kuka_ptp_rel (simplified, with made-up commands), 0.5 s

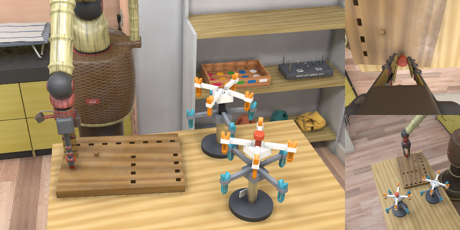R joints 2 34 29 75 0 42 -98, 688 -25 82, 0 0 -100, 99 10 0, 30. Torso joints 277. Camera 1973 252 1059, -84 5 -54, 6 100 0

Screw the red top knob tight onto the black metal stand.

PTP_REL {A1 -2.13, A2 -4.49, A3 -0.93, A4 2.34, A5 -0.04, A6 2.85, A7 -5.55}
GRIP(19.5)
